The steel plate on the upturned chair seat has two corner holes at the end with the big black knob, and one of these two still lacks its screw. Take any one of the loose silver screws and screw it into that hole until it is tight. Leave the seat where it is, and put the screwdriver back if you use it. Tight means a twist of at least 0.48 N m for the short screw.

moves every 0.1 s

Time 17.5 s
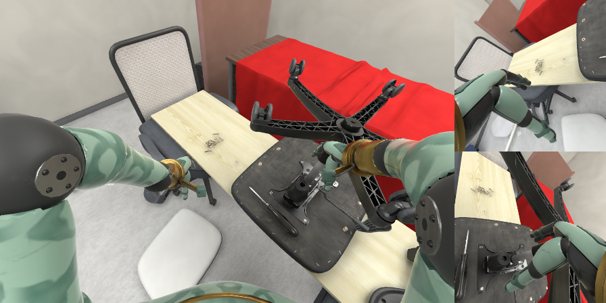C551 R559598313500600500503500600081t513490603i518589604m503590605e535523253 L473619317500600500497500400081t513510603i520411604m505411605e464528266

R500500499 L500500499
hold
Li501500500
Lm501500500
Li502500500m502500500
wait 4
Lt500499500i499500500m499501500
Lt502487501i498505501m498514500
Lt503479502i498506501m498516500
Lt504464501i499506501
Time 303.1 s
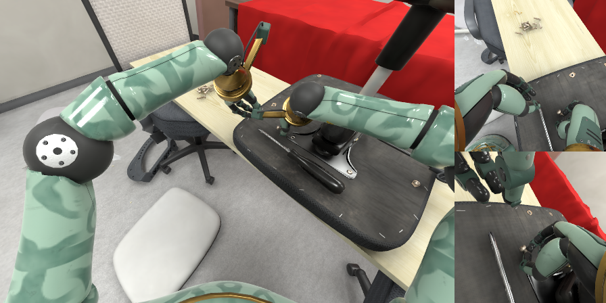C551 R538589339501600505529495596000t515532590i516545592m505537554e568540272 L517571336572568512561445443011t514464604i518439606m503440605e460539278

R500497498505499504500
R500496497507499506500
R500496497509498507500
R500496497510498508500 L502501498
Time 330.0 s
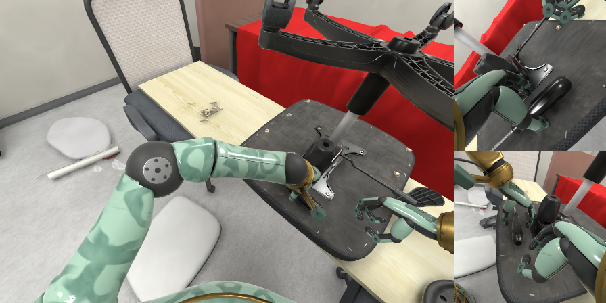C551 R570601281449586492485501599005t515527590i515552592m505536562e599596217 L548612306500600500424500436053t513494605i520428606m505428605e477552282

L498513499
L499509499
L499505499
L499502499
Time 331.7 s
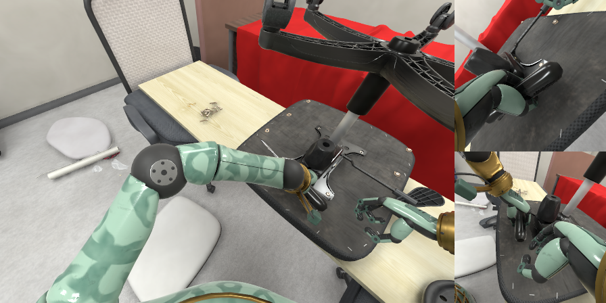C551 R570601281449586492485501599005t515527590i515552592m505536562e599596217 L548616306500600500424500436000t515458601i519452602m505459595e478553282

hold
Lt499497499i498513496m498507497
Lt497522503i497516490m498513487
Lt497525503
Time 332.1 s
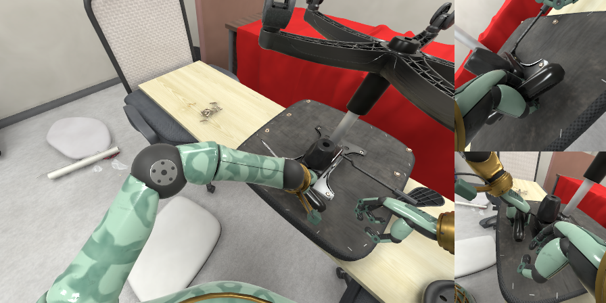C551 R570601281449586492485501599005t515527590i515552592m505536562e599596217 L548616306500600500424500436000t513469603i518461598m503467589e478553282

Lt498528502i498513491m500511486
Lt499525500i499506496m503509486
Lt499513499i500504497m503507485
Lt499502499m504506485
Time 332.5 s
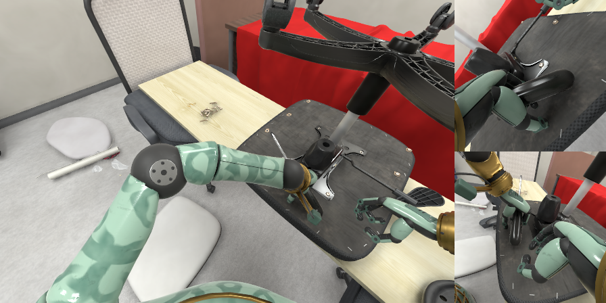C551 R570601281449586492485501599005t515527590i515552592m505536562e599596217 L548616306500600500424500436007t511494604i516470591m506478571e478553282

Lt499495500i500502498m503504485
Lm500502487
Lt500496500m499500492
hold
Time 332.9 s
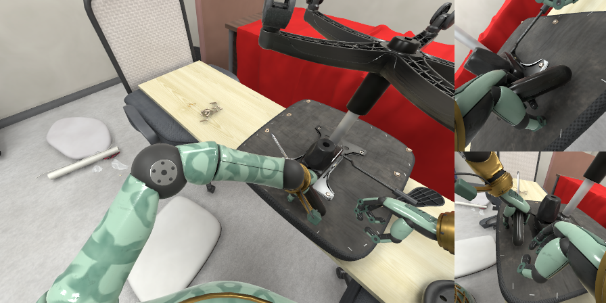C551 R570601281449586492485501599005t515527590i515552592m505536562e599596217 L548616306500600500424500436001t511489604i516472590m507480559e478553282

hold
Li500502495m498494501
Li499503494m497492504
Li499503493m496492504
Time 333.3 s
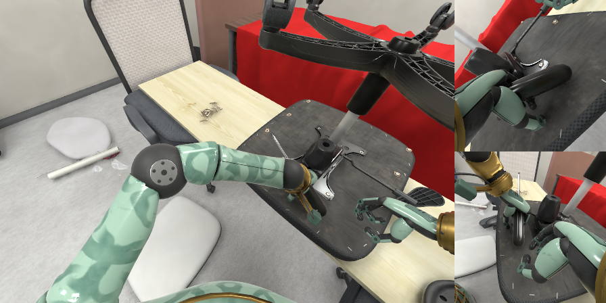C551 R570601281449586492485501599005t515527590i515552592m505536562e599596217 L548616306500600500424500436001t511488604i516474585m504474561e478553282

Li499503492m498491503
Li499503492m499492502
Li499503491m501494500
Li500503492
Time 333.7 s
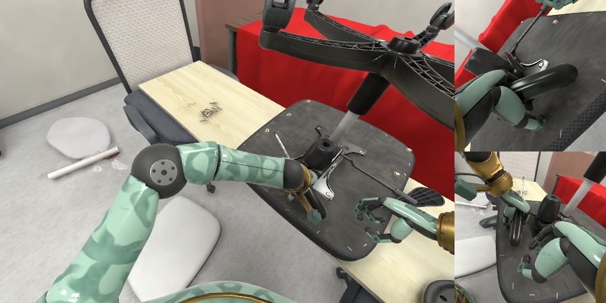C551 R570601281449586492485501599005t515527590i515552592m505536562e599596217 L548616306500600500424500436004t511488604i515476576m503466564e478553282

Li501501492
hold
hold
Lt495499499i500497496m502501489
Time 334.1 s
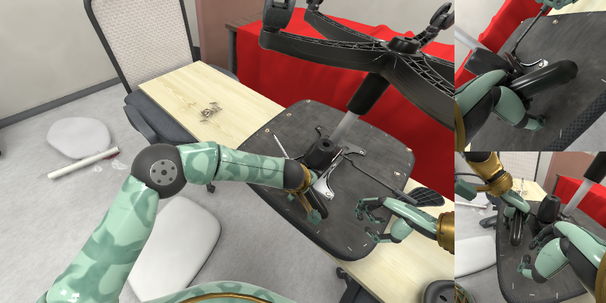C551 R570601281449586492485501599005t515527590i515552592m505536562e599596217 L548616306500600500424500436004t511488604i516476570m503466563e478553282

Lt495499500i500496498
hold
Li500498500m501499496
Li500499499m500498497
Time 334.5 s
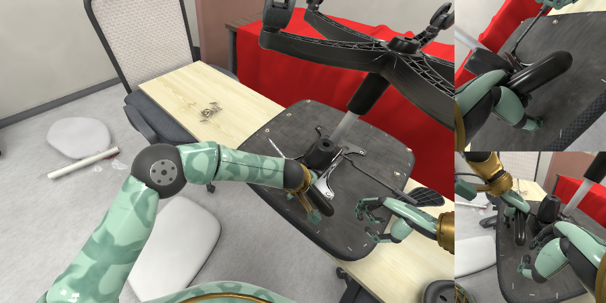C551 R570601281449586492485501599005t515527590i515552592m505536562e599596217 L548616306500600500424500436004t506487604i516472568m505468556e478553282

Li500499498
Li500498499
hold
hold
Lt496499499i501500492m499497495
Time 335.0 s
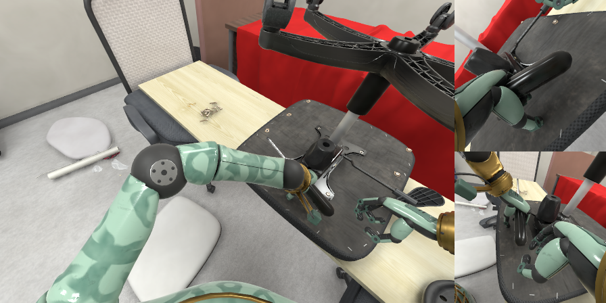C551 R570601281449586492485501599005t515527590i515552592m505536562e599596217 L548616306500600500424500436005t506487604i516470566m505468557e478553282

Li501502490
Li501502488m498497494
Li501501489m499497494
Li500500491
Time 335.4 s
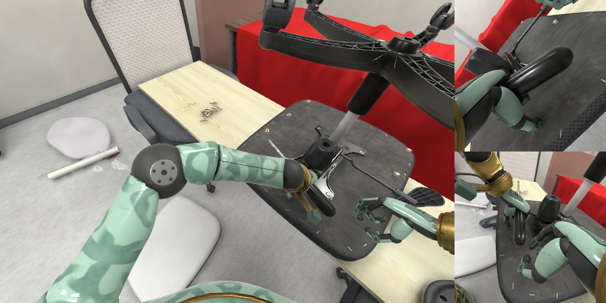C551 R570601281449586492485501599005t515527590i515552592m505536562e599596217 L548616306500600500424500436003t502486603i517473559m503468554e478553282

Li500499492m501496495
Lm502496497
Lm502495498
hold
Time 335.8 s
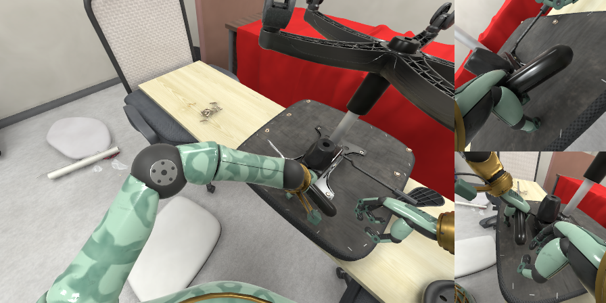C551 R570601281449586492485501599005t515527590i515552592m505536562e599596217 L548616306500600500424500436003t502486603i517473557m505467554e478553282

hold
L495488499e495499502
L492475501500500499500
L490469503496499494500
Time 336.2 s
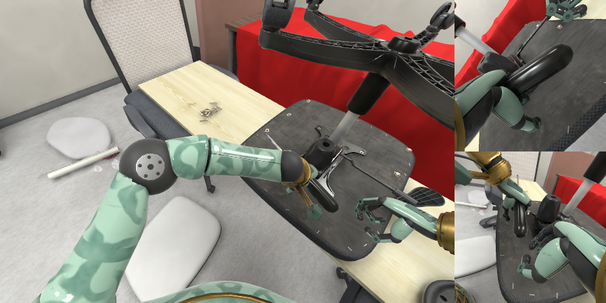C551 R570601281449586492485501599005t515527590i515552592m505536562e599596217 L546609307502600499424501435003t502486603i517473557m505467555e475551282

L491468505492497489500
L492474506491496487500
L494481506490496486500
L496485505490496485500
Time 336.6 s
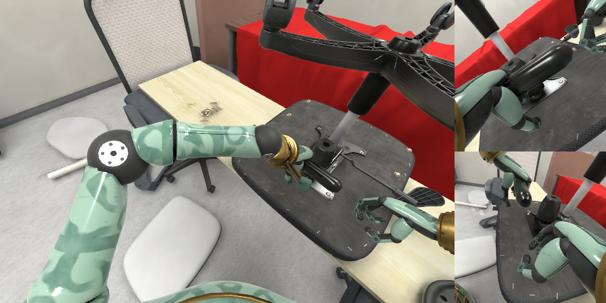C551 R570601281449586492485501599005t515527590i515552592m505536562e599596217 L545598309522596486428506431003t502486603i517473557m505467555e465550285

L496486505490496485500
L495487505490497485500
L496487505490497485500e484517508
L496488505490496485500e486516507
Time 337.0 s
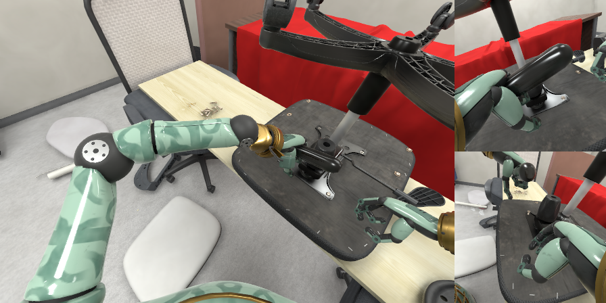C551 R570601281449586492485501599005t515527590i515552592m505536562e599596217 L544593311542587475433511426003t502486603i517473557m505467555e457555288

L497489505490496485500e487516506
L497489504489496485500e490517506
L497490504490496485500e490519505
L498491504490496485500e492518504
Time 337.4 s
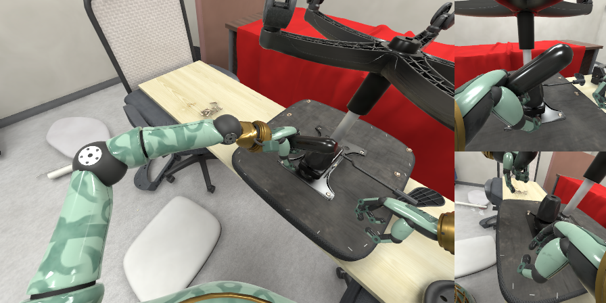C551 R570601281449586492485501599005t515527590i515552592m505536562e599596217 L544587314564568465442513420003t502486603i517473557m505467555e451561290

L499492504490496485500
L499493505490496485500
L499493504490496485500
L499494504490496486500
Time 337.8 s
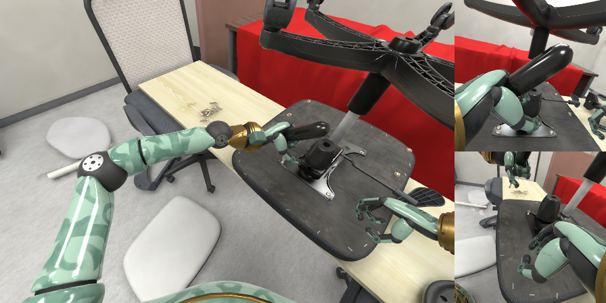C551 R571601281449586492485501599005t515527590i515552592m505536562e599596217 L544583316580545460450513414003t502486603i517473557m505467555e447569291

L500495504490497486500
L500495504490497485500
L500495504490496485500
L501496504490496485500
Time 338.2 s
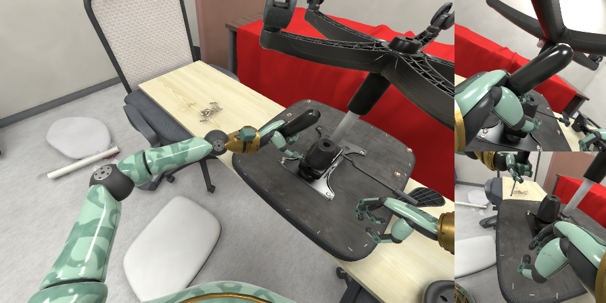C551 R571601281449586492485501599005t515527590i515552592m505536562e599596217 L545580318588523459456510411003t502486603i517473557m505467555e447578291

L502496503490496485500
L502496503490496485500
L502496503490496485500
L501496503490496485500
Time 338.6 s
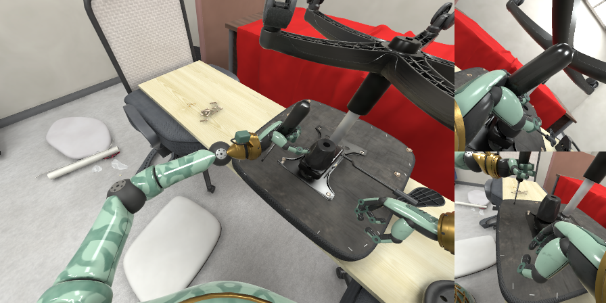C551 R571601281449586492485501599005t515527590i515552592m505536562e599596217 L547578321593493464464504407003t502486603i517473557m505467555e449590290

L502496503490496486500
L501498503492497488500
L501500501494497490500
L501503500496498494500
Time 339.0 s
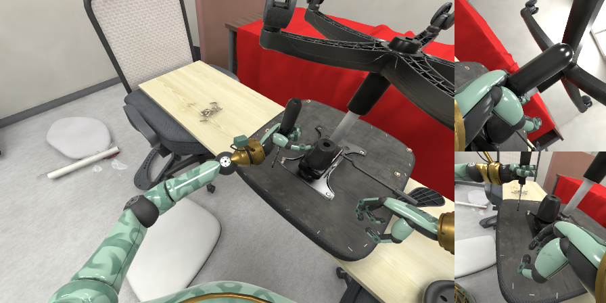C551 R570601281449586492485501599005t515527590i515552592m505536562e599596217 L547577323592473470469499405003t502486603i517473557m505467555e454600286

L500505499498499497500
L499504499
hold
hold
hold
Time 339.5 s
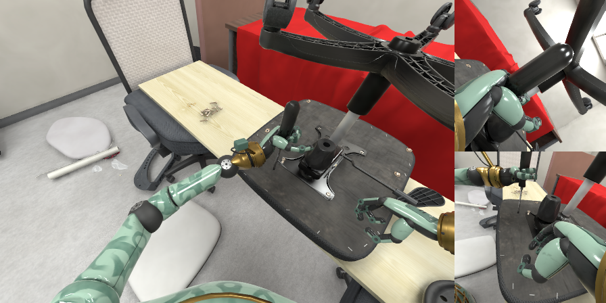C551 R570601281449586492485501599005t515527590i515552592m505536562e599596217 L547578323591471471469498405003t502486603i517473557m505467555e456604285

Lt496499499i500502505m500501508
Li500502506m500498511
Li501501507m500498511
Lt499500500i501501507m500496512
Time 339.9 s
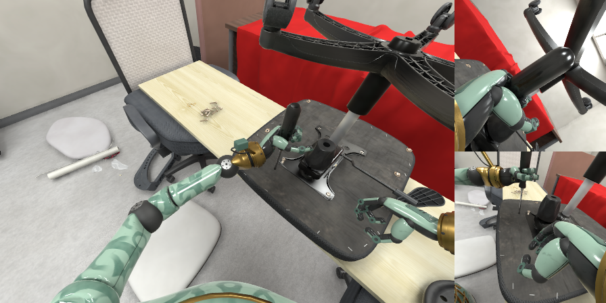C551 R570601281449586492485501599005t515527590i515552592m505536562e599596217 L547578323591471471469498405002t499485602i517475564m505466565e456604285

Li500501506m500502505
Li499502505m500505503
Li499501505m500506501
Lt500501500i499499506m500505503
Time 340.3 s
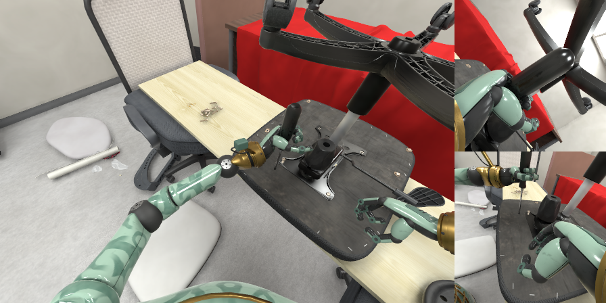C551 R570601281449586492485501599005t515527590i515552592m505536562e599596217 L548578323591471471469498405000t499485602i517477570m505470570e456603285

Li499498504
Lm499501501
hold
Li500499500
hold
L500498498500500502500
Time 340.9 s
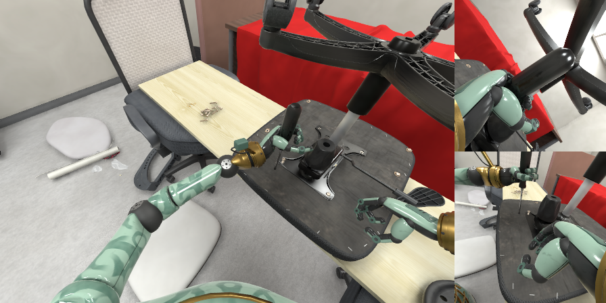C551 R570601281449586492485501599005t515527590i515552592m505536562e599596217 L548578323591471471469498405000t498486602i516474574m504472573e456603285

L500496498500500505500
L500494499499499508500
L500493499499498510500
L500492500499498511500
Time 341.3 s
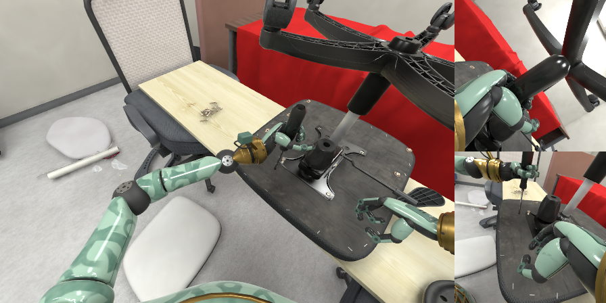C551 R570601281449586492485501599005t515527590i515552592m505536562e599596217 L548576323594481473471494404000t498486602i516474574m504472573e451588290

L500492501499498511500
L500494500499498509500
L499495500499498507500
L499496500500499505500
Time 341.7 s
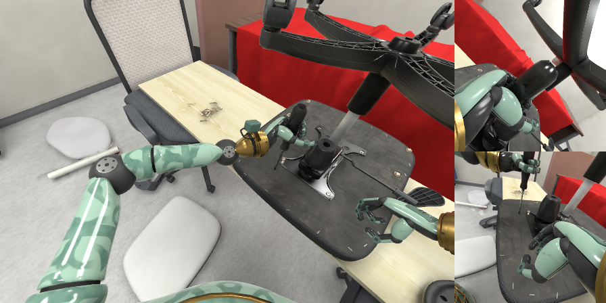C551 R570601281449586492485501599005t515527590i515552592m505536562e599596217 L549574324597494476475488404000t498486602i516474574m504472573e450570292

L499498499500500504500
L500499499500500502500
hold
L499500498
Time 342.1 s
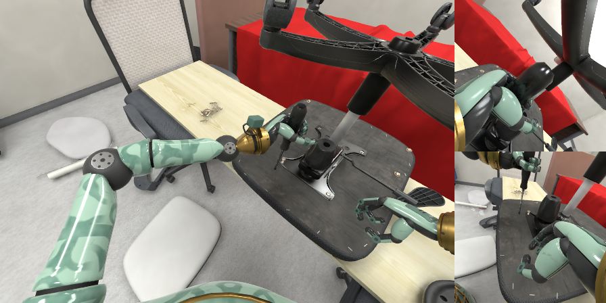C551 R570601281449586492485501599005t515527590i515552592m505536562e599596217 L549574324597497476476487404000t498486602i516474574m504472573e451567291

hold
hold
hold
Li500500494m500502490
hold
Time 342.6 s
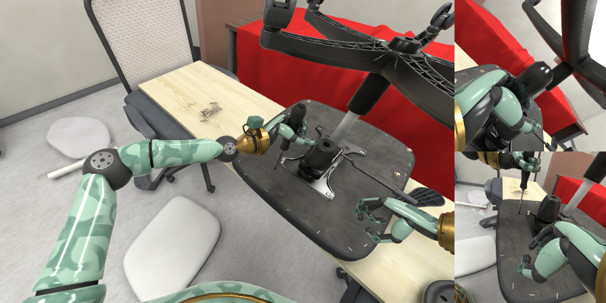C551 R570601281449586492485501599005t515527590i515552592m505536562e599596217 L549574324597497476476488404000t498486602i516474571m504473568e451567291

Li500500494m500501491
Li500499494m500498493
Li500498495m500497494
Li500498495m500497494
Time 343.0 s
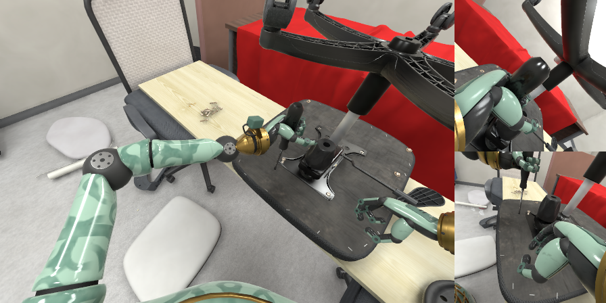C551 R570601281449586492485501599005t515527590i515552592m505536562e599596217 L549574324597497476476488404001t498486602i516473564m504472561e451567291

Li500497495m500497494
hold
Li501497495m501497494
hold
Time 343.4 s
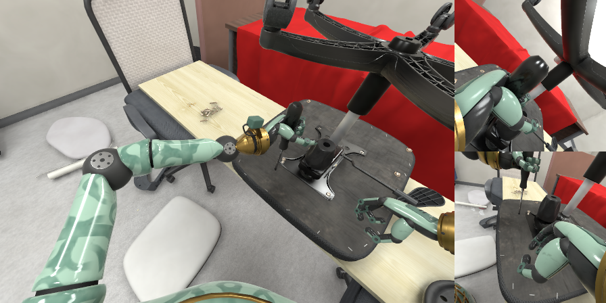C551 R571601281449586492485501599005t515527590i515552592m505536562e599596217 L549574324597497476476488404002t498486602i516471562m505472560e451567291

Li501498495
L499499499
Lt497500499i500497495m499497495
hold
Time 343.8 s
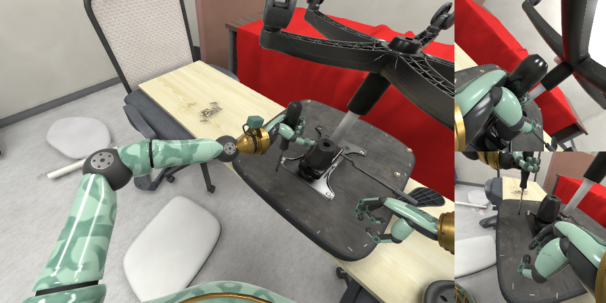C551 R570601281449586492485501599005t515527590i515552592m505536562e599596217 L549574324597497476476488404003t497486602i517470561m505471560e451567291

Li500498495
hold
hold
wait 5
L499494498
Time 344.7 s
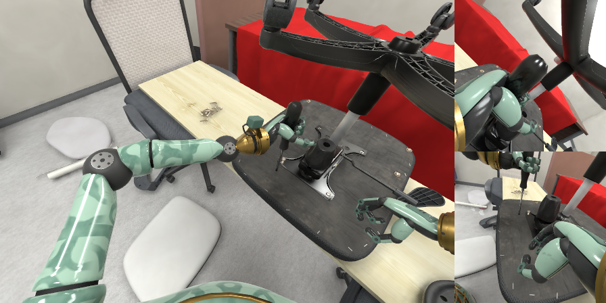C551 R570601281449586492485501599005t515527590i515552592m505536562e599596217 L549574324597497476476488404003t496486601i517470562m505471560e450567291

L500489499500501500500
L503486501501504500500
L506485503501508501500
L509490505502511501500
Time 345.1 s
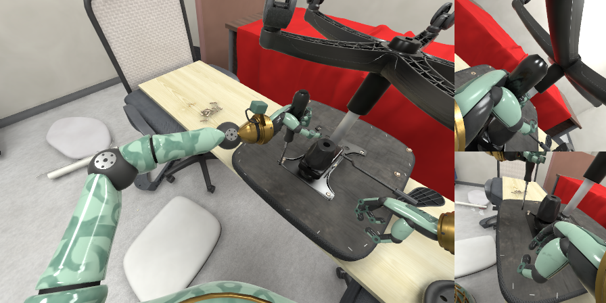C551 R570601281449586492485501599005t515527590i515552592m505536562e599596217 L551568324595498470470488405003t496486601i517470562m505471560e453567291

L509496507502513501500
L507499508502511501500
L506501504501509500500
L503503500500506500500
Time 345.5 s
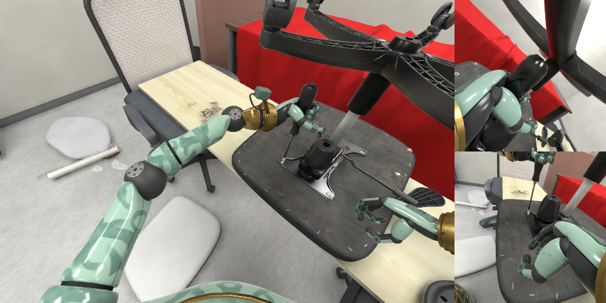C551 R570601281449586492485501599005t515527590i515552592m505536562e599596217 L554568327588500453453490412003t496486601i517470562m505471560e463576291

L500504499
L499502499501500500500
hold
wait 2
L498500498
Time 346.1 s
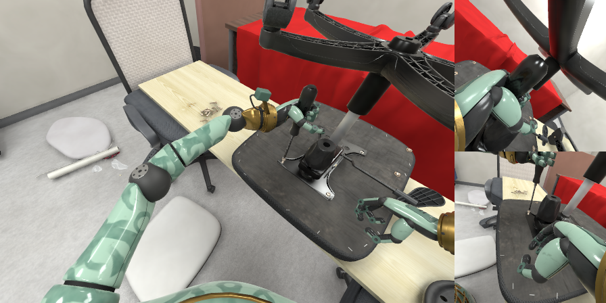C551 R570601281449586492485501599005t515527590i515552592m505536562e599596217 L555569327588500452452490413003t496486601i517470562m505471560e465577291

L498501498
hold
L499501498
hold
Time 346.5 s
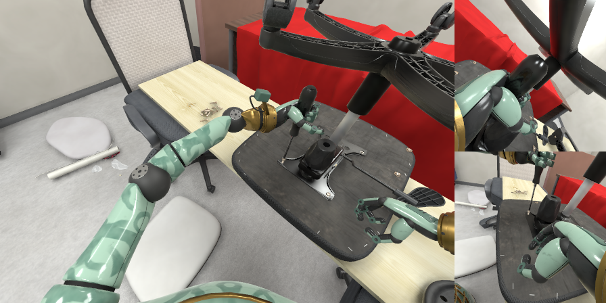C551 R570601281449586492485501599005t515527590i515552592m505536562e599596217 L555569327588500452452490413003t496486601i517470562m505471560e465577291

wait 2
L498499498
hold
L498499497e503505499
Le504504500
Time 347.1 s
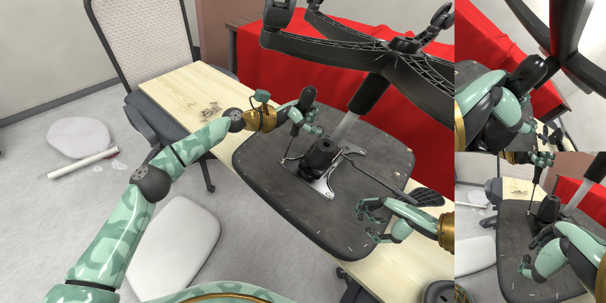C551 R570601281449586492485501599005t515527590i515552592m505536562e599596217 L555569327588500452452490413003t496486601i517470562m505471560e465578291

hold
hold
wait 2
L498499497
hold
